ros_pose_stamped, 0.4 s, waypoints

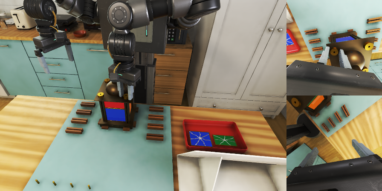R 458 -231 273, 0 0 -100, 95 -31 0, 110. L 507 61 193, 0 0 -100, -30 -96 0, 32. Base. Camera 1005 224 610, -77 -14 -63, -19 98 1
right_pose: {position: {x: 0.4581, y: -0.2315, z: 0.2728}, orientation: {x: 0.810, y: 0.586, z: 0.000, w: 0.001}}
right_gripper: {position: 0.1096}
left_pose: {position: {x: 0.5066, y: 0.0614, z: 0.1931}, orientation: {x: 0.989, y: -0.150, z: 0.002, w: 0.001}}
left_gripper: {position: 0.0316}
base: {forward: 0.0000, left: 0.0000, turn_left: 0.000}

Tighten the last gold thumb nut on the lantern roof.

right_pose: {position: {x: 0.4580, y: -0.2317, z: 0.2727}, orientation: {x: 0.810, y: 0.586, z: 0.000, w: 0.001}}
right_gripper: {position: 0.1100}
left_pose: {position: {x: 0.5060, y: 0.0609, z: 0.1932}, orientation: {x: 0.988, y: -0.152, z: 0.002, w: 0.001}}
left_gripper: {position: 0.0146}
